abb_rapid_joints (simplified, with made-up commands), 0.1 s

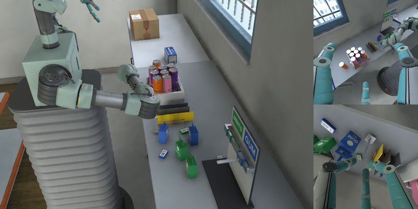R joints 72 6 -93 116 100 -141 83, 438 23 140, 49 -11 -86, 24 97 0, 24, tips 0 -34 147, 11 7 147, -12 7 147. L joints 89 117 -28 127 -71 95 -94, 228 378 549, 70 -42 -58, -26 -90 34, 142, tips 0 82 147, 71 -41 147, -71 -41 147. Torso joints 473. Base. Camera 347 -1238 1047, 7 82 -57, 99 -11 -4
T_ROB_R: MoveAbsJ [72.4,5.8,-92.7,116.1,100.2,-140.7,82.9], v10, fine, tool0;
T_ROB_R: g_MoveTo 24.4;
T_ROB_R: Set_thumb [0.0,-34.0,146.6];
T_ROB_R: Set_index [11.5,6.6,146.6];
T_ROB_R: Set_middle [-11.5,7.0,146.5];
T_ROB_L: MoveAbsJ [88.8,116.7,-28.3,126.7,-71.0,94.5,-94.1], v10, fine, tool0;
T_ROB_L: g_MoveTo 142.1;
T_ROB_L: Set_thumb [0.0,82.0,146.6];
T_ROB_L: Set_index [71.1,-41.0,146.5];
T_ROB_L: Set_middle [-71.1,-41.1,146.5];
Set_torso [473.4];
Set_base [0.0,0.0,0.0];

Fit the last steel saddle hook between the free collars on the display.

T_ROB_R: MoveAbsJ [71.1,5.9,-93.0,115.5,98.4,-140.3,82.0], v100, fine, tool0;
T_ROB_R: g_MoveTo 24.1;
T_ROB_R: Set_thumb [0.0,-34.4,146.3];
T_ROB_R: Set_index [11.4,6.5,146.7];
T_ROB_R: Set_middle [-11.4,7.0,146.5];
T_ROB_L: MoveAbsJ [88.9,116.7,-28.4,126.7,-70.9,94.5,-94.2], v10, fine, tool0;
Set_base [0.0,0.1,0.0];
